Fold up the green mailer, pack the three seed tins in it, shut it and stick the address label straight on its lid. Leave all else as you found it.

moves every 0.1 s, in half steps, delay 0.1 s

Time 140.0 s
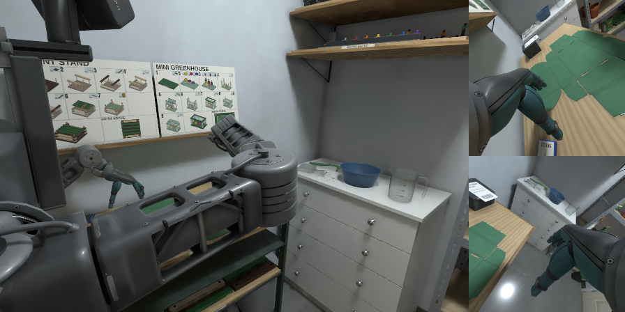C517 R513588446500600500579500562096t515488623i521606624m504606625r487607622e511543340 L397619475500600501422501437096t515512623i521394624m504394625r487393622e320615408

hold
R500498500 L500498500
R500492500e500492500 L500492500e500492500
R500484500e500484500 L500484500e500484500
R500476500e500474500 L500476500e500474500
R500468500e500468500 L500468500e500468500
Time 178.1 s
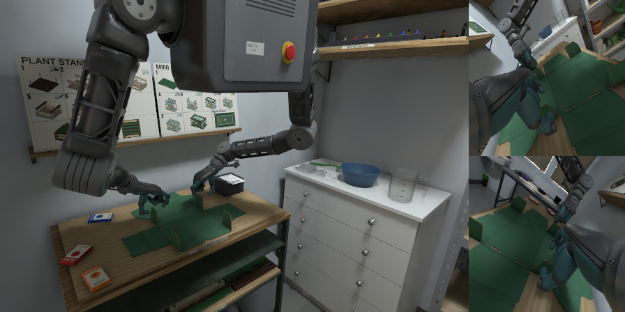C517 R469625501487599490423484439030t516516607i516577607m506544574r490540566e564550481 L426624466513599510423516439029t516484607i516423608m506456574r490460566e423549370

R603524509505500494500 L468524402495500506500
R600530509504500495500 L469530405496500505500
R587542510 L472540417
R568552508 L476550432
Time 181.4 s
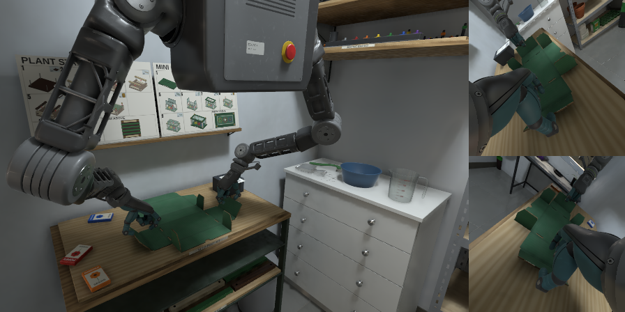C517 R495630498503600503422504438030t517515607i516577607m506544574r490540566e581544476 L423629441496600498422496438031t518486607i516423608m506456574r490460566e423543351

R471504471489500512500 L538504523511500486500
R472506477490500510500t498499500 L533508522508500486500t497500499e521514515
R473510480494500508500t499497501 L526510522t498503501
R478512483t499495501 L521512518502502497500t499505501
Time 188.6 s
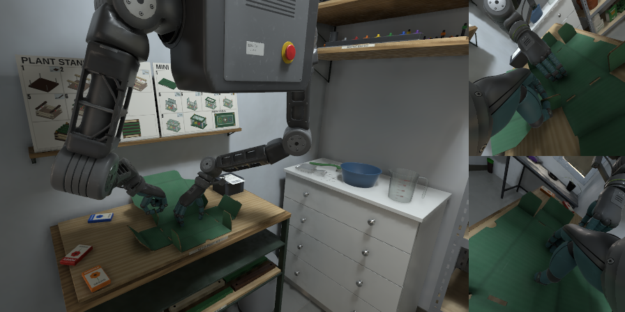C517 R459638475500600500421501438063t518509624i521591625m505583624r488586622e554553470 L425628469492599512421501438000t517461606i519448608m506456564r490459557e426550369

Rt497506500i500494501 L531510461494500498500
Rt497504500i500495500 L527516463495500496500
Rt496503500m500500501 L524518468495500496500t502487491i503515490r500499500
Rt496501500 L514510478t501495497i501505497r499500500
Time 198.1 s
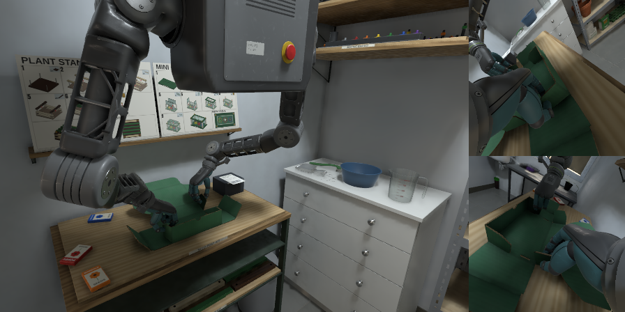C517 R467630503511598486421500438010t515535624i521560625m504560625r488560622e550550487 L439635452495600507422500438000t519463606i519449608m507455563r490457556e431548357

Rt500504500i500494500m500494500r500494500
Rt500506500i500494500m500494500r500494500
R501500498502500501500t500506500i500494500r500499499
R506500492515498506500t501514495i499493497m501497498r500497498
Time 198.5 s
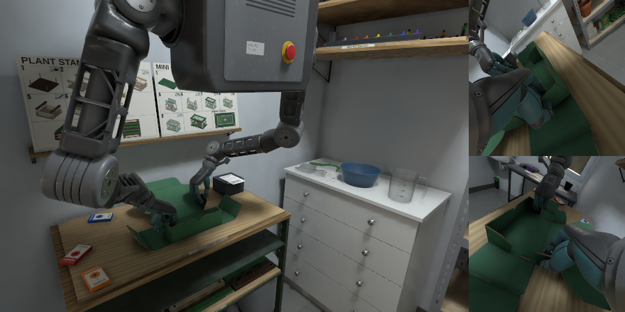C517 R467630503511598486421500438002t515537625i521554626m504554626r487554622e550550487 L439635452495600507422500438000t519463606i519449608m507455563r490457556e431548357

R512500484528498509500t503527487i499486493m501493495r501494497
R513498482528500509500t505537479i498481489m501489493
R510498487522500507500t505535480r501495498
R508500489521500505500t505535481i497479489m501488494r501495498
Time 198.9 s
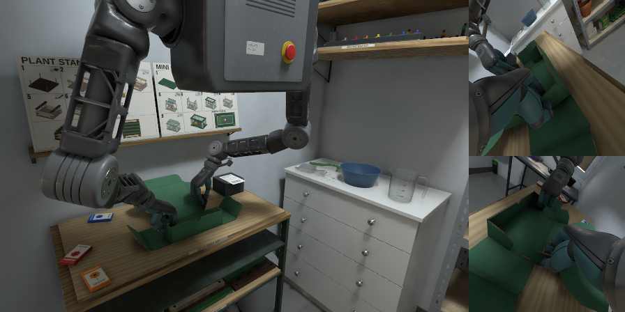C517 R468630501506600501422506438000t515540624i522553625m504553625r487552621e558550483 L439635452495600507422500438000t519463606i520449608m507455563r490457556e431548357

R508502489522500504500
R512504484527502507500t504534481i497478489
R513506482533502512500
R518510479532502517500
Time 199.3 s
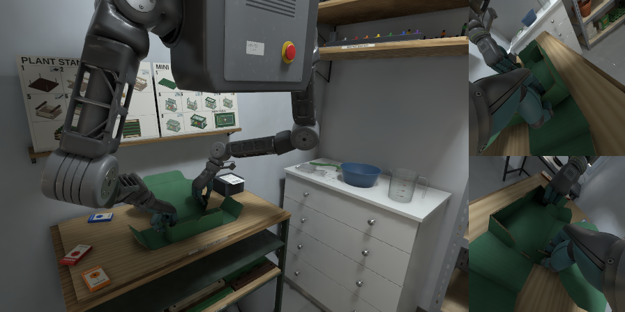C517 R469630499502598518421512440000t516541624i521553625m506553625r488552621e565550478 L439635452495600507422500438000t519463606i520449608m507455563r490457556e431548357

R520514480530500520500
R521518481529500521500
R523522482529500521500
R523528482528498523500
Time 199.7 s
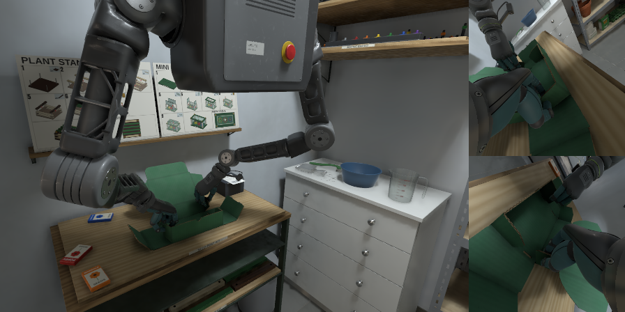C517 R471630496488591540419514444000t516541624i522553625m506552625r488551621e575548470 L439635452495600507422500438000t519463606i520449608m507455563r490457556e431548357

R525532483525496523500
R522532487518494523500
R518530493509490522500
R516528499506488519500
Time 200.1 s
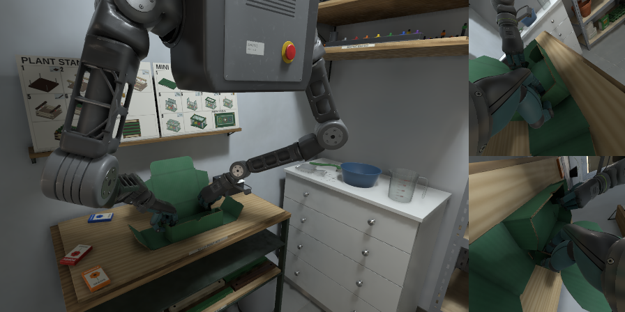C517 R473632493470578555418508443000t515540624i521552625m506552625r488551621e582545465 L439635452495600507422500438000t519463606i520449608m507455563r490457556e431548357

R514526501504488518500
R514528501504488518500
R514528505504488518500
R514528505504488518500
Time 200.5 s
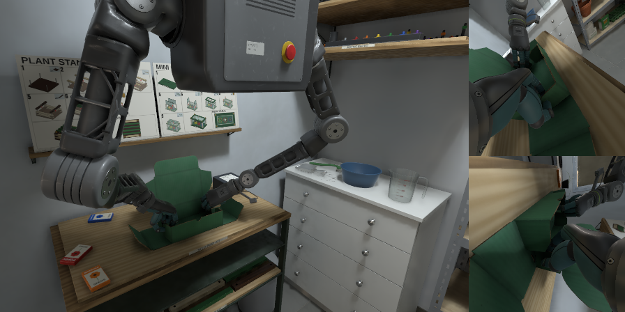C517 R475634491453569555423498436000t515541624i521553625m506552625r488551621e584542478 L439635452495600507422500438000t519463606i520449608m507455563r490457556e431548357

R511526506505488516500
R507522508503492510500
R504518508 Lt502481489
hold
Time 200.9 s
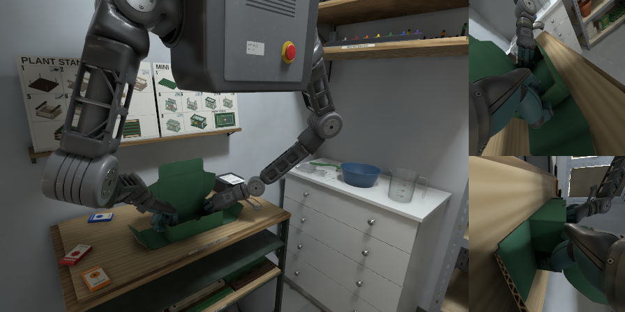C517 R476635491440560553429491430000t514542623i521553625m506553625r488553622e582540487 L439635452495600507422500438000t519463606i520449608m507455563r490457556e431548357

hold
R502520507503500500500
R505524504506500502500
hold
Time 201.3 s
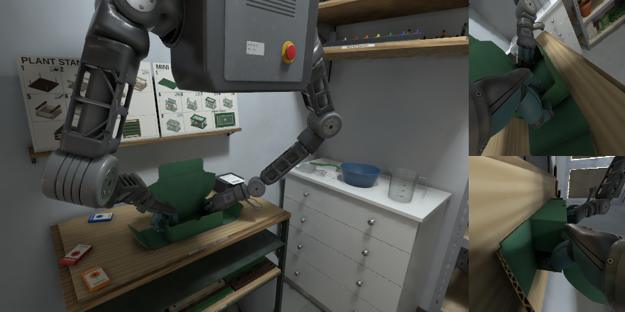C517 R476635491439558554430491429000t514542623i521553626m506553625r488553622e582541487 L439635452495600507422500438000t519463606i520449608m507455563r490457556e431548357

hold
hold
R508520503504500501500 L500500497
R510518500509500504500 L500494500
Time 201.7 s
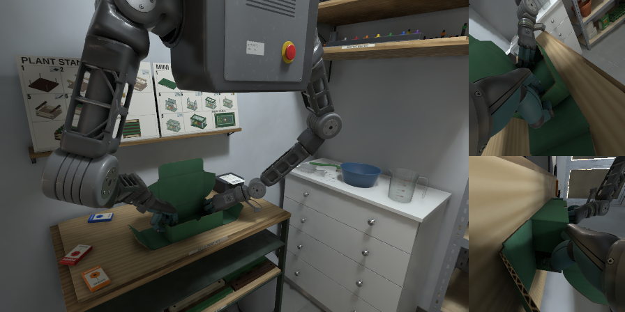C517 R476635490438557554430491429000t514542623i521553626m506553625r488553622e581541486 L439635452495600507422500438000t519463606i520449608m507455563r490457556e431548357

R510516497512502504500
R509514494512500504500 Li505519483
L500498500
R506516492
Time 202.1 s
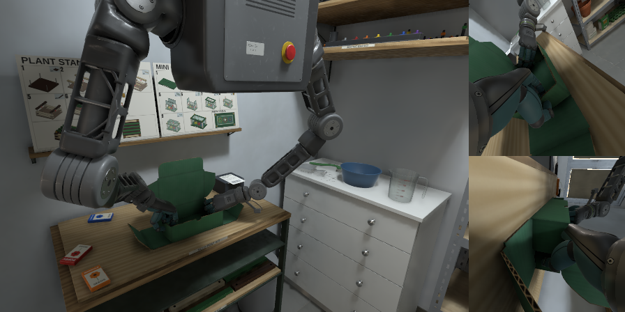C517 R476635491437553557429492430000t515542623i522553626m507553626r488553622e582541484 L439635453495600507422500438000t519463606i519449608m507455563r490457556e431548357

R507516490508500503500
hold
hold
Lt501490495i503511492
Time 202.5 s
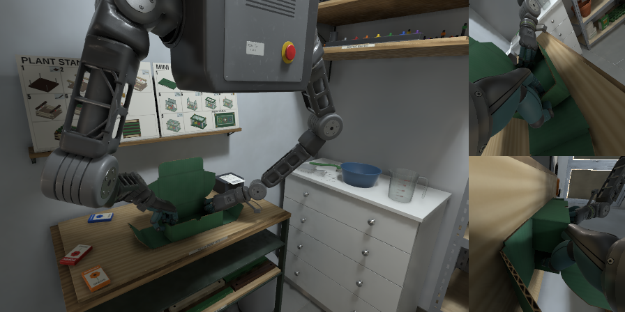C517 R476635491437553557429492430000t515542623i522553626m507553626r488553622e582541484 L439634453495600507422500438000t519463606i519449608m507455563r490457556e431548357

Lt501500500i500501500
Lt500502500i500498500
Lt500505501i499496500
Lt498511500i498486500m500500502r500501502
Lt498510500i498487500m500503504r500501505
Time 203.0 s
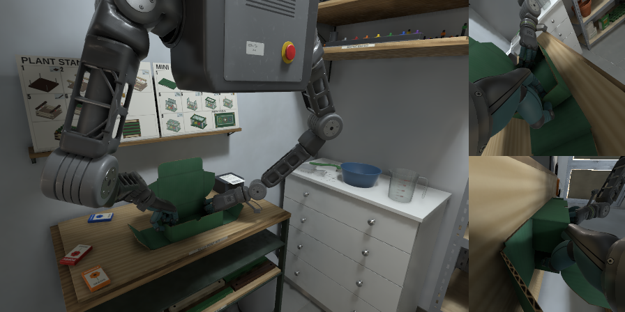C517 R476635490437553557430492430000t515542623i522553626m507553626r488553622e582541484 L439634453495600507422500438000t519466607i519446608m507455563r490457556e431548357

Lt499503500i499491500m500502507r500501505
Lm500501507r500501505
Lt500497500m500499506r500501505
Lm500499504r500502504
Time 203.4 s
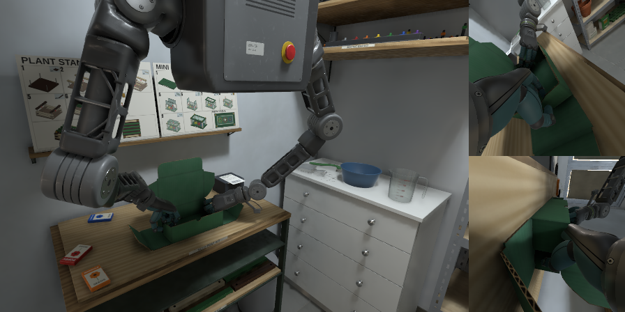C517 R476635490437553557430492429000t515542623i522553626m507553626r488553622e582542484 L439634453495600507422500438010t518472607i517435608m507458571r490458562e431548357

Lr500501503
L501498496
L501484496m500500501
L501464496
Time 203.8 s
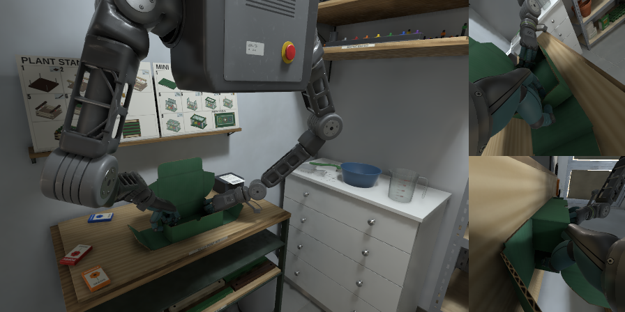C517 R476635490437553557430492429000t515542623i522553626m507553626r488553622e582542484 L438634453495600507422500438010t518471607i518435608m507457573r490460566e431548357

L492450487501500496500
L476446472501502488500
L463450463502502484500e472476464
L461458461504502485500e477478468
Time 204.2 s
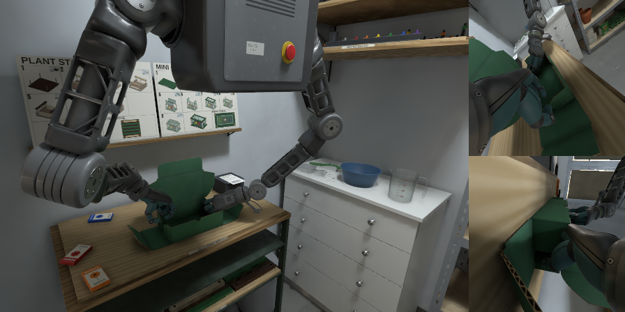C517 R476635490437553557430492429000t515542623i522553626m507553626r488553622e582542484 L435623450500600508421504439010t518471607i518435608m507457574r490459566e427545352

L474472471501500488500
L486486485
L499496494501500498500
hold
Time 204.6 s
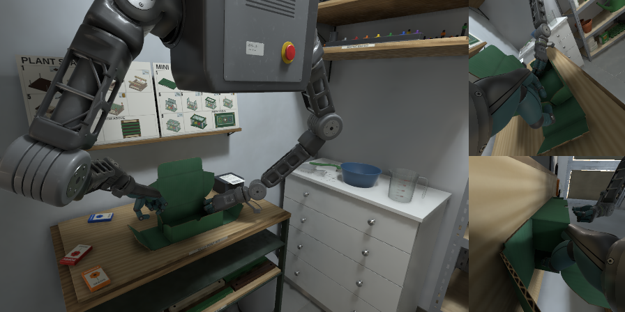C517 R476635490437553557430492429000t515542623i522553626m507553626r488553622e582542484 L430618445506599509422510439010t518471607i518435608m507457574r490459566e423541347

L502502497
hold
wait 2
L503502492
hold
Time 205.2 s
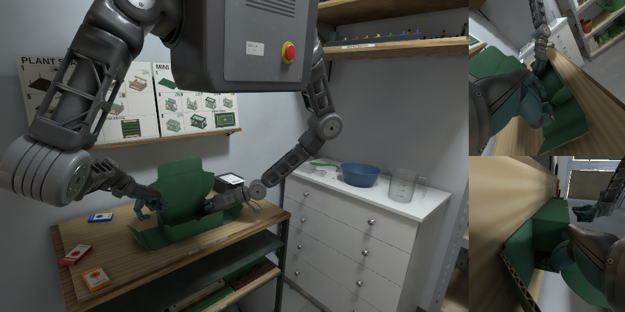C517 R476635490437553557430492429000t515542623i522553626m507553626r488553622e582542484 L431618445506599510421511439010t518471607i518435608m507457574r490459566e423541346

L502502494
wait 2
Li500500501
Lt500505506i499494508m499499508r500501503
Lt500518515i500479516m498490530r500503519
Lt500532517i501466515m497462547r498482546
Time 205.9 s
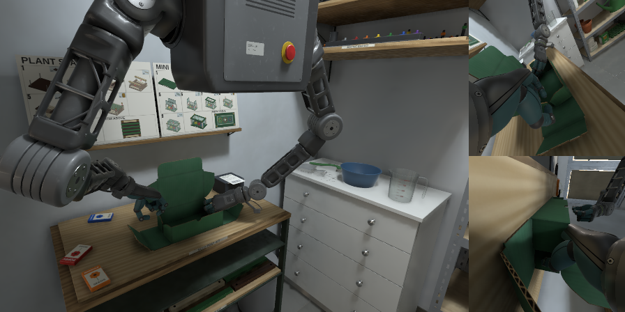C517 R476635490437553557430492429000t515542623i522553626m507553626r488553622e582542484 L431618445506599510421511439011t518472608i517433611m506457576r490460566e424541346

Lt498534510i504471507m498441540r497448552
Lt499523502m499447520r498434534
Lt498510499i503493498m501474503r499450510
Lt498505499m500490500r500480499
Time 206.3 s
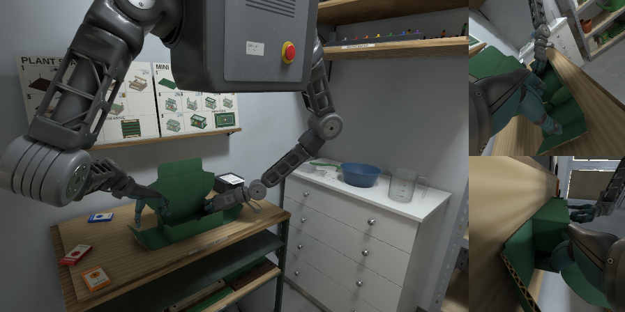C517 R476635490437553557430492429000t515542623i522553626m507553626r488553622e582542484 L431618445506599510421511439090t517507624i520400626m504404625r487417623e424541346

Lm500496500r500492499
L502502497498500499500
hold
L501500496t500495501i500505500m500506500r500506500
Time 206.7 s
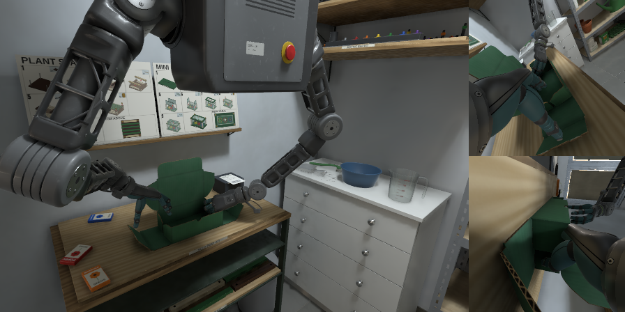C517 R476635490437553557430492429000t515542623i522553626m507553626r488553622e582542484 L431618445506599509421511439096t515512623i521396625m504394625r487394622e424541346

L493500490505500494500t500489501i500512500m500512500r500512500
L483500482510498487500t500485501i500510500m500512500
L478500476511498481500t500487500i500507499m500512500r500511500
L478500476513498480500t500488500i500509499m500512500r500511500
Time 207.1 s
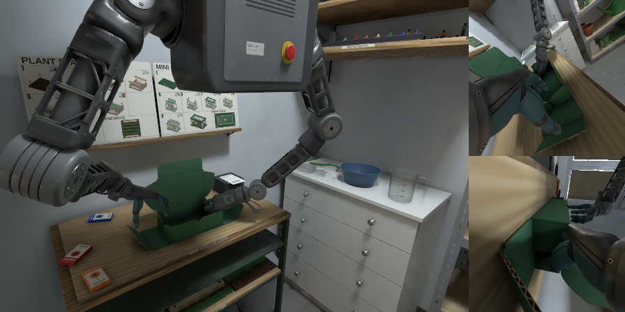C517 R476635490437553557430492429000t515542623i522553626m507553626r488553622e582542484 L429618444511599513422516439081t515502624i521407626m504404625r487404622e423540345

L475502477514498481500t500487500i500512500m500512500r500511500
L475502477515498479500t500494500i500511500m500512500r500511500
L475502477514498478500t500496500i500505500m500505500r500505500
L475500477514496478500t500497500i500504500m500504500r500505500
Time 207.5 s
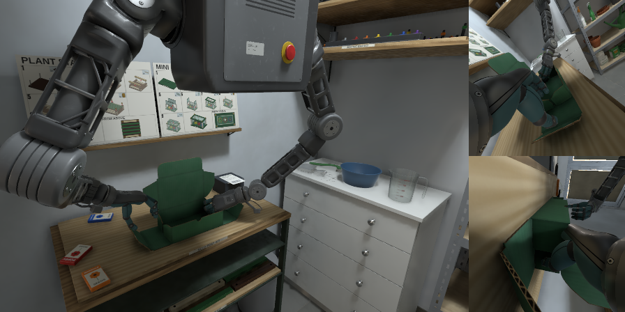C517 R476635490437553557430492429000t515542623i522553626m507553626r488553622e582542484 L424618440525594523427534441054t515487624i521419625m504419625r487417622e423540344

L477502478513496480500r500503500
L479508477514498481500
L485520484513500482500t501488498i500507499m500504499
L491532488512498484500t500496500i500503500m500501500
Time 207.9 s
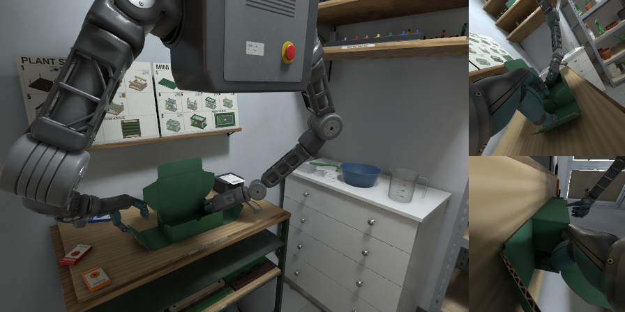C517 R476635490437553557430492429000t515542623i522553626m507553626r488553622e582542484 L420618436539586534435551444048t515485624i521422625m504422625r487422622e424541346

L501538496510498487500t500501500i500499500
L507540500506500492500m500498501
L518540513
L527542525
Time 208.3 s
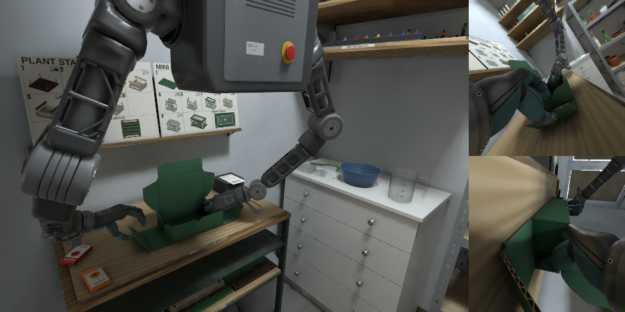C517 R476635490437553557430492429000t515542623i522553626m507553626r488553622e582542484 L419625435546579541441562448044t515482624i521424625m504423625r487422622e424545355

L530536527
L525526523
L520514517
L520504513
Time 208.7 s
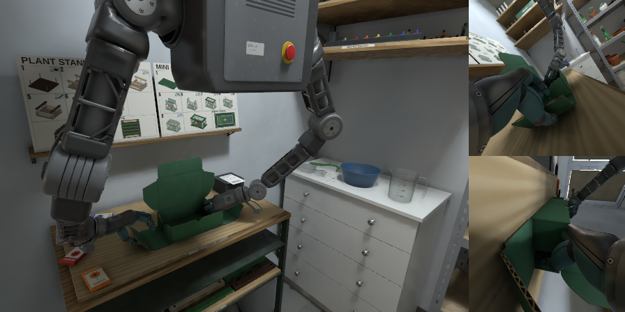C517 R476635490437553557430492429000t515542623i522553626m507553626r488553622e582542484 L425632441547579541441562448046t515484624i521423625m504423626r487422622e426549363

L518494509
L515486506
L515476506t501496500
L516468505
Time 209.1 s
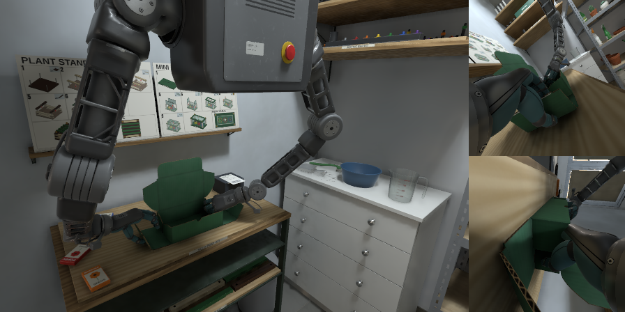C517 R476635490437553557430492429000t515542623i522553626m507553626r488553622e582542484 L427631444546579540440561448050t514488624i521423625m504423626r487422622e428549363

L521464508t501493500
L525460513t501492500
L531458518t502490500
L536458522t502490500e507494480
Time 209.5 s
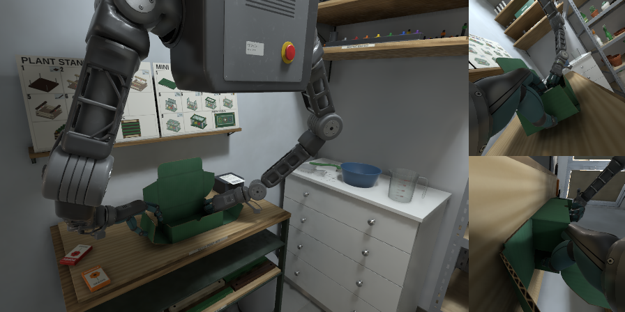C517 R476635490437553557430492429000t515542623i522553626m507553626r488553622e582542484 L430624446546579540440561448051t514488624i521423625m504423626r487422622e430548357

L544466525t501491500
L547476527
L547486527
L536492519
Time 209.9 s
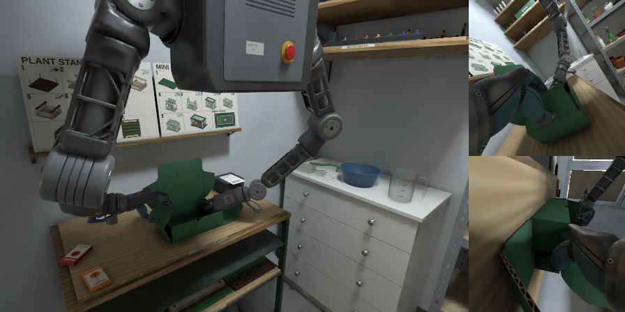C517 R476635490437553557430492429000t515542623i522553626m507553626r488553622e582541484 L438616451546579540440561448044t515482625i521423625m504423626r487421622e432547354

L501492486501500498500r500502499
L463488450t502497499
L434486434
L422488434t501501499
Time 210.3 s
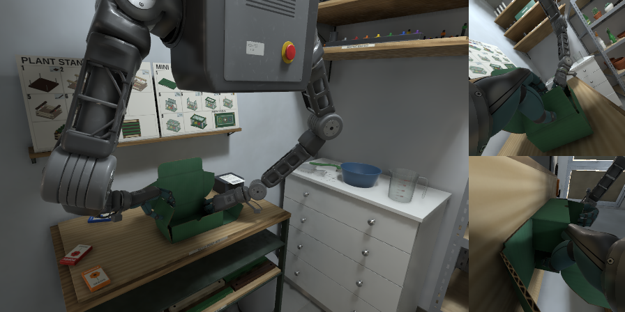C517 R476635490437553557430492429000t515542623i522553626m507553626r488553622e582541484 L438614450546579540440561448041t515479624i521423625m504423626r487423621e432546351

L418496439t499504500r500499500
L422506440t499505501
L432522447
L445536457
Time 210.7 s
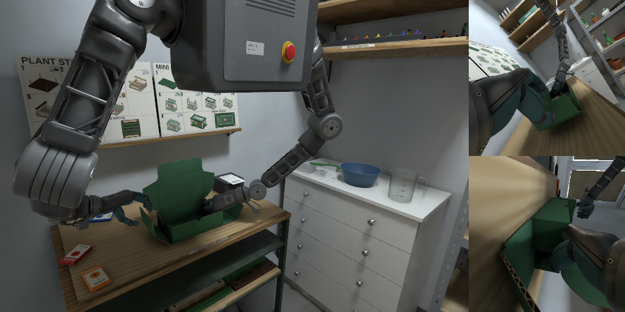C517 R476635490437553557430492429000t515542623i522553626m507553626r488553622e582541484 L422613437546579541441562448044t516482624i521423625m504423626r487422621e426542347

L471546476
L498548493
L527538510
L546524519e514508508
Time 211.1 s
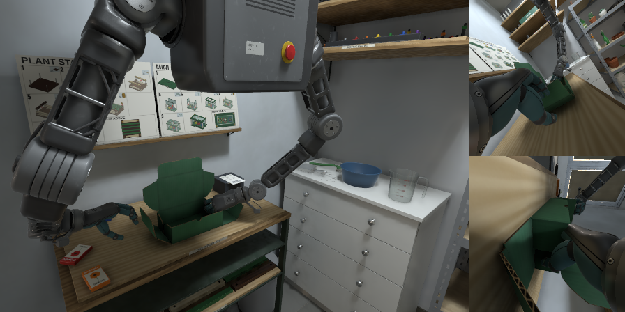C517 R476635490437553557430492429000t515542623i522553626m507553626r488553622e582541484 L414622432547578541441562449046t515484625i521423625m504423626r487422621e423544353

L561508532500500500500
L565498540501500498500
L571494545502500497500
L571494545502500497500
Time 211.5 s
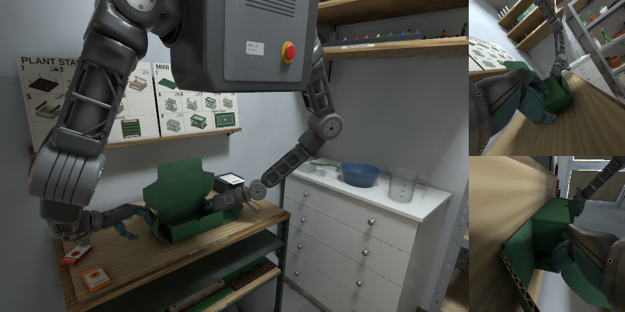C517 R476635490437553557430492429000t515542623i522553626m507553626r488553622e582541484 L425624439547578541441562449046t515484625i521423625m504423626r487422621e427546355

L566500542
L559506538499500502500
L551510533494500505500
L543512527491500508500t500494500i500505500m500505500r500504500
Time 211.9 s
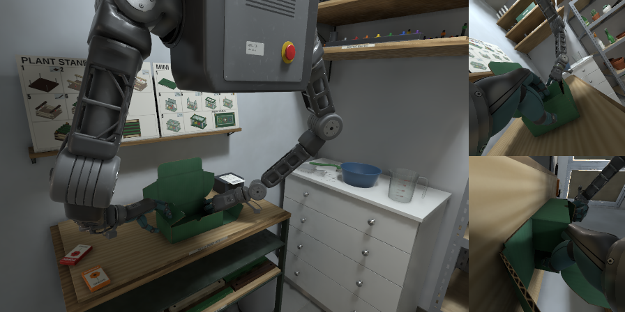C517 R476635490437553557430492429000t515542623i522553626m507553626r488553622e582541484 L439624448548577542441563449046t515484625i521423625m504423625r487422621e434548357

L524518518489500512500m500501500
L509522512489500514500t500499500r500504500
L507526508490500513500r500504500
L505524504492500511500t500491498i500503499m500503499r500505500
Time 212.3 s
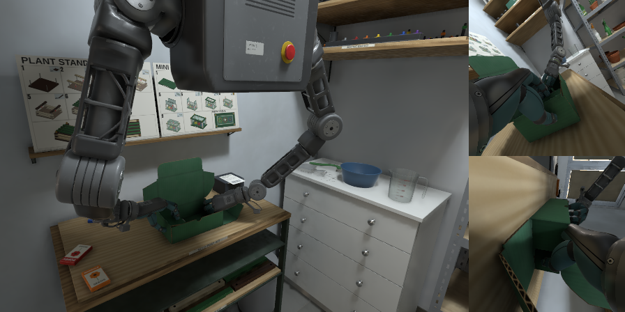C517 R476635490437553557430492429000t515542623i522553626m507553626r488553622e582541484 L443627452541584535436554445044t515484625i521427625m504424625r487426621e435549358

L504522498491500508500t500489498
L501518496492500507500t500490499i500502500r500500501
L502520494t500494500r500501500
L500520490i500501500
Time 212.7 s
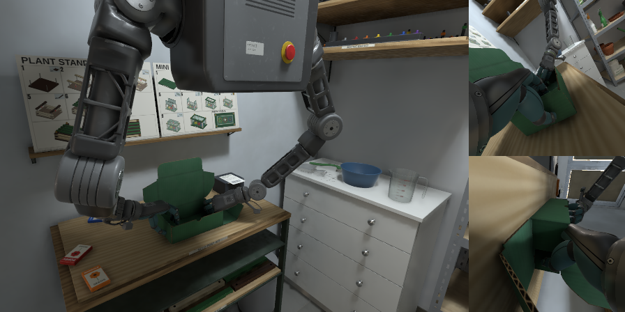C517 R476635490437553557430492429000t515542623i522553626m507553626r488553622e582541484 L443631452534589530433546442037t515480624i521429625m504427625r487429621e434549358

L498516489502500497500t501497500i500502500r500503499
L497510490t501494499i500503499m500503500r500501500
L496508492502500497500t501494499i500504500
L494508491502500497500t501493499i500505500m500503500
